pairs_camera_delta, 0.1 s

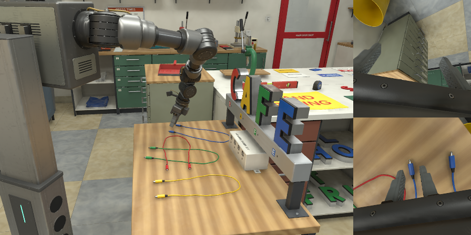R -17 30 1464, -33 81 48, 37 -35 86, 28. L -533 -273 1615, 27 69 68, -81 -22 55, 110. Base. Camera 637, 0 -93 -38

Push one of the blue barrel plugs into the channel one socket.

R: position x=+1 y=+22 z=+4 rotation rx=+0.0 ry=+0.9 rz=+0.4 | L: position x=+0 y=+0 z=+0 | base forward=+0 left=+0 turn_left=+0.0
